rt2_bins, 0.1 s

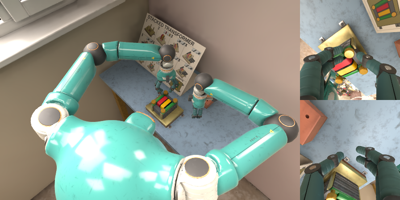R 402 -178 76, -1 0 -100, -94 -34 1, 25, tips 0 -22 145, 12 21 147, -12 20 146. L 447 -9 114, -11 -3 -99, 46 -89 -2, 27, tips 0 22 145, 12 -22 146, -12 -22 146. Base. Camera -96 -183 916, 48 24 -84, 37 -93 -6

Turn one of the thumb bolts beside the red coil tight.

0 128 128 128 128 128 128 204 128 128 128 128 128 128 128 128 128 128 129 128 134 129 172 200 128 128 128 128 128 128 128 128 128 128 128 128
